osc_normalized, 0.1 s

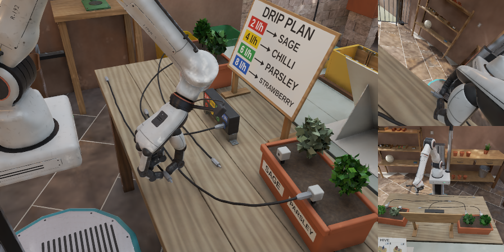R 379 -230 72, 3 -8 -100, -99 -15 -1, 0, tips 24 51 154, 26 80 156, 9 64 89, -14 60 80, -31 59 72. Base. Camera 211 -817 683, 31 75 -59, 92 -38 0

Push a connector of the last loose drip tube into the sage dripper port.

[0.087, -0.039, 0.056, 0.006, -0.003, 0.148, 1.00, 0.000, 0.000, 0.000, 0.000, 0.000, 0.000, 0.000, 0.000, 0.000, 0.002, 0.009, -0.004, 0.000, 0.000, 0.000, 0.000, 0.000, 0.000]
